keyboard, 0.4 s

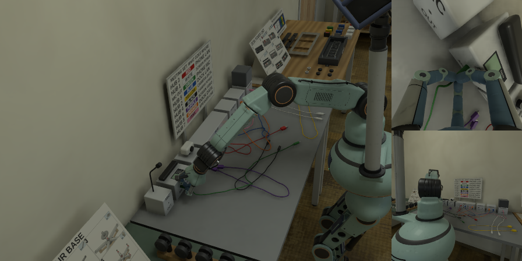R -141 1134 1279, -44 86 25, 5 -25 97, 0, tips 0 -8 133, 7 3 129, -6 7 134. Base. Camera 1977, -5 55 83, 100 9 0

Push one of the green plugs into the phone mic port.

> d5 s3 x1
